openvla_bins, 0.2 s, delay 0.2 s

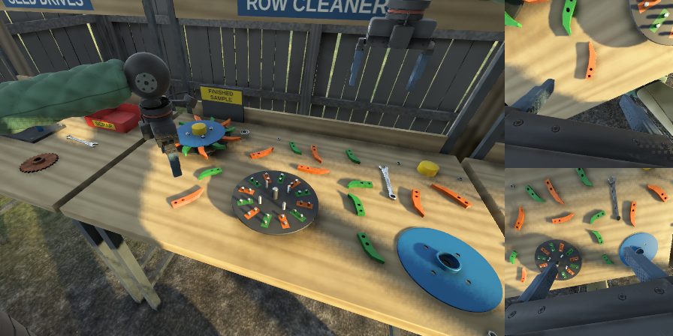R 292 -196 520, 0 78 63, 95 20 -25, 110. L -212 -24 594, 0 78 63, 50 54 -68, 110. Base. Camera 517, 0 -78 -63

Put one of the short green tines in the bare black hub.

139 132 135 128 141 138 162 128 144 137 129 128 128 162 128 128 128
